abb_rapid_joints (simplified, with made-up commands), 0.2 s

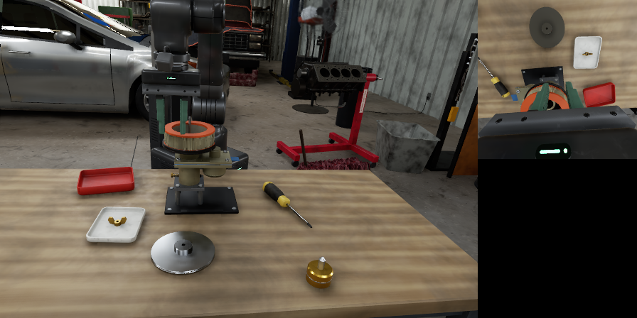R joints 48 27 72 0 81 -5, 347 -412 223, 0 0 -100, -68 -73 0, 31. Torso joints 385. Base. Camera 863 -846 439, -56 73 -39, 77 63 7
MoveAbsJ [47.6,26.5,72.4,-0.1,80.7,-4.6], v10, fine, tool0;
g_MoveTo 31.4;
Set_torso [385.4];
Set_base [0.0,0.0,0.0];

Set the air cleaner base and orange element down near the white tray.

MoveAbsJ [49.3,20.2,78.2,-0.1,81.7,-6.2], v300, fine, tool0;
Set_base [0.1,0.1,0.0];
